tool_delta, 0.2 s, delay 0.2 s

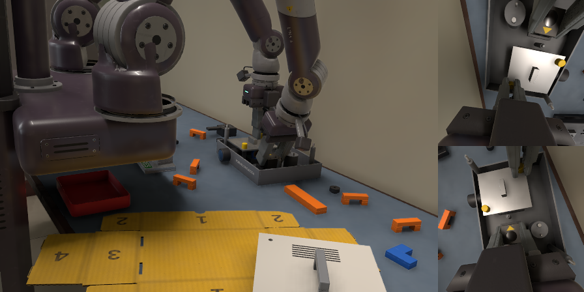R 135 322 924, -19 88 43, 91 0 40, 36. L 123 303 1048, 0 100 0, -91 0 -41, 12. Base. Camera 360, 2 31 95, 100 -6 0

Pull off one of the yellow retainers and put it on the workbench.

R496499513500500500490 L501501489500500500488 B500500500
